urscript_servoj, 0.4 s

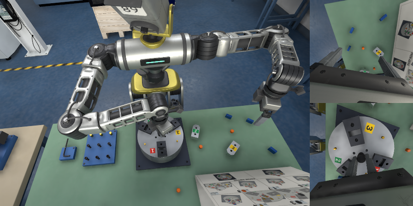R joints 80 18 -84 118 -97 97 -20, 309 -8 123, -1 0 -100, 87 49 0, 25. L joints 100 97 -90 126 -85 99 -82, 290 400 183, 0 0 -100, 93 -36 0, 110. Torso joints 395. Base. Camera 610 -21 757, -59 0 -81, 9 99 -6
servoj([1.3886, 0.3112, -1.4642, 2.0533, -1.6957, 1.6921, -0.3571]) # right
rq_move(198) # right
servoj([1.7477, 1.7016, -1.5730, 2.2002, -1.4891, 1.7256, -1.4367]) # left
rq_move(0) # left
set_torso([0.395])
set_base([0.000, 0.000, 0.0000])

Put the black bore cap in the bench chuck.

servoj([1.3779, 0.3127, -1.4755, 2.0536, -1.7110, 1.6831, -0.3581]) # right
rq_move(255) # right
set_base([0.000, 0.000, -0.0002])
